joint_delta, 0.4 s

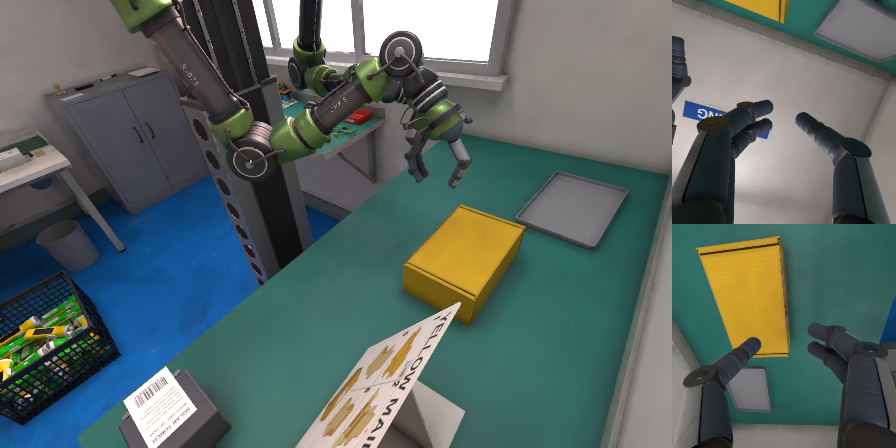R joints -41 12 110 -28 -87 -145, 485 58 233, 7 0 -100, -100 1 -7, 51, tips 0 -35 145, 12 34 146, -12 34 147. L joints -16 -34 136 -59 -64 -27, 448 235 279, 95 -5 -30, -2 98 -22, 25, tips 0 22 145, 12 -20 147, -12 -20 147. Torso joints 720. Base. Camera 745 -477 602, -57 52 -63, 74 66 -12

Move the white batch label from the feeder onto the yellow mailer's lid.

R545467543545489493481t500512500i500488500m500488500 L499523488556468552512t500506500i500493500m500493500
